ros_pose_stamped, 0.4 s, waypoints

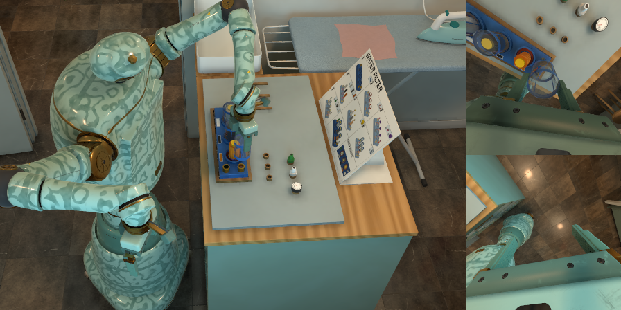R 307 -456 1232, 0 0 -100, 0 -100 0, 110. L 414 100 1075, 0 0 -100, 64 -77 0, 56. Base. Camera 673 -1069 2427, -15 62 -77, 96 27 3
right_pose: {position: {x: 0.3065, y: -0.4559, z: 1.2317}, orientation: {x: 1.000, y: 0.000, z: 0.002, w: 0.001}}
right_gripper: {position: 0.1100}
left_pose: {position: {x: 0.4139, y: 0.1001, z: 1.0754}, orientation: {x: -0.940, y: -0.341, z: -0.002, w: 0.001}}
left_gripper: {position: 0.0557}
base: {forward: 0.0000, left: 0.0000, turn_left: 0.000}

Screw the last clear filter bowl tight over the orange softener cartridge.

right_pose: {position: {x: 0.3061, y: -0.4561, z: 1.2319}, orientation: {x: 1.000, y: 0.000, z: 0.003, w: 0.002}}
left_pose: {position: {x: 0.3806, y: 0.1458, z: 1.0886}, orientation: {x: -0.816, y: -0.578, z: 0.001, w: 0.002}}
left_gripper: {position: 0.0518}
base: {forward: 0.0000, left: -0.0001, turn_left: 0.000}
